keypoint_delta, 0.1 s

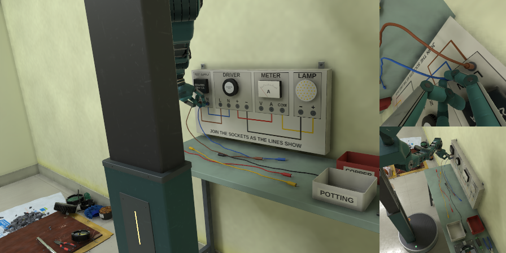R 26 323 1544, 60 71 36, 38 -65 66, 19, tips 0 30 106, 10 6 153, -11 6 152. Base. Camera 1357, -2 26 96, 100 9 0

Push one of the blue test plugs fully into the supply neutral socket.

R500500500506489511494510489t500500500i494496498m505497498 B500500500
